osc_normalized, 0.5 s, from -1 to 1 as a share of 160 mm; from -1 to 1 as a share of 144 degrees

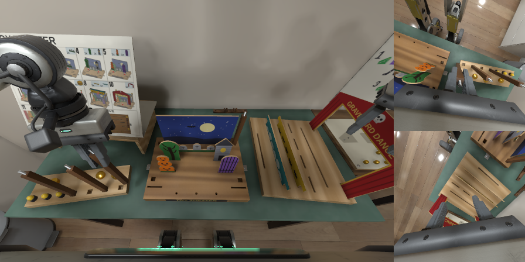R 289 -366 282, -1 0 -100, 71 71 0, 60. L 264 222 225, -24 -3 -97, -13 99 0, 13. Base. Head 0 52. Camera 115 0 527, 61 0 -79, 0 -100 0

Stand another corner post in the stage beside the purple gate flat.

[0.000, 0.000, 0.000, 0.000, 0.000, 0.000, -0.10, 0.042, -0.703, 0.089, 0.000, 0.001, -0.016, 1.00, 0.000, 0.000, 0.000, 0.000, 0.000]
